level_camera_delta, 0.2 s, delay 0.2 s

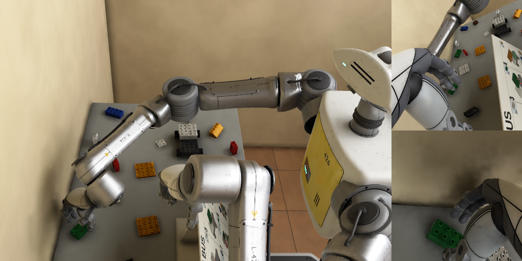R -278 1035 749, 0 100 0, -84 0 54, 51, tips 13 17 134, 26 84 136, 7 85 136, -11 44 71. L 13 706 556, 0 100 0, 48 0 -88, 67, tips 12 -9 134, 25 -92 136, 7 -92 135, -11 -43 71. Base. Camera 1076, 4 66 75, 100 -6 0

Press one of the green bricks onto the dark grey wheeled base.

R500518501500501500484t501506500i500489500m500489500r500500499 L500500500500500500499t500500500i500500500m500500500r500500500 B500500500
